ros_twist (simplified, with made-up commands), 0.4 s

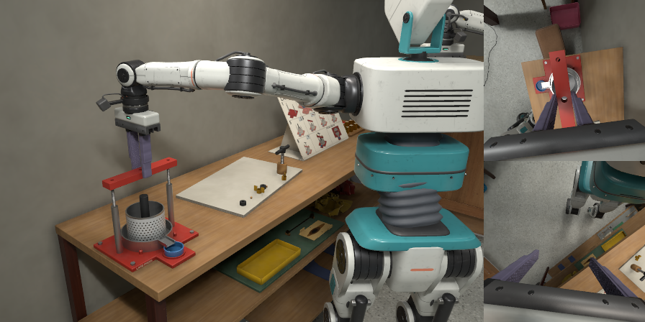R 350 -199 351, 0 0 -100, 0 100 0, 128. L -10 744 222, 0 0 -100, 67 74 0, 34. Base. Camera -1056 512 645, 93 -3 -36, -3 -100 0

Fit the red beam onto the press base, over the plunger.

right_twist: {linear: {x: 0.000, y: 0.000, z: 0.000}, angular: {x: 0.00, y: 0.00, z: 0.00}}
right_gripper: {position: 0.128}
left_twist: {linear: {x: 0.004, y: 0.003, z: -0.032}, angular: {x: 0.00, y: 0.00, z: 0.00}}
left_gripper: {position: 0.000}
cmd_vel: {linear: {x: 0.000, y: 0.000}, angular: {z: 0.000}}
